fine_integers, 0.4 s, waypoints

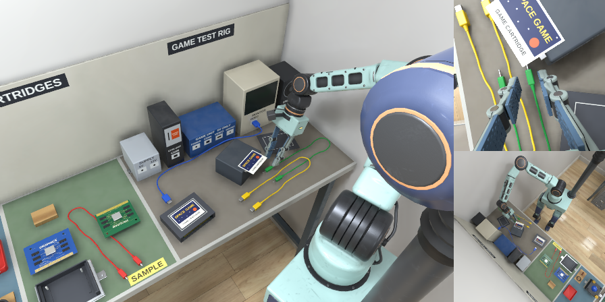R 405 -256 62, 4 34 -94, 99 -14 -1, 29. Base. Camera -37 451 965, 46 -50 -73, -71 -70 3
40465,-25598,6230,-21796,-18865,-3739,2941,0,0,0

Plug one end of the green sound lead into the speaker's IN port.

40522,-24998,2561,-21809,-18859,-3755,2941,4,-1,0
